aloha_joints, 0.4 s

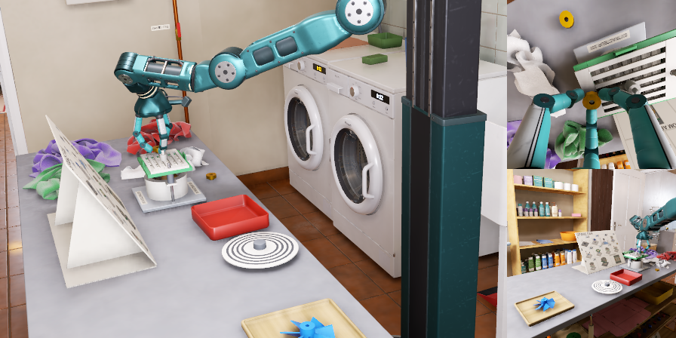R joints 26 62 37 -40 -107 -83, 556 -304 944, 0 0 -100, 67 74 0, 27, tips 0 -22 152, 19 11 153, -19 11 152. Torso joints 668. Base. Camera 624 1483 1514, -17 -92 -35, -98 20 -7
[0.449, 1.077, 0.642, -0.699, -1.869, -1.451, 0.18, 0.000, -0.022, 0.152, 0.019, 0.011, 0.153, -0.019, 0.011, 0.152, 0.668, 0.000, 0.000, 0.000]

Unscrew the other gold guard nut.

[0.447, 0.906, 1.016, -0.689, -1.723, -1.946, 0.07, 0.000, -0.014, 0.150, 0.008, 0.004, 0.148, -0.010, 0.006, 0.149, 0.668, 0.000, 0.000, 0.000]
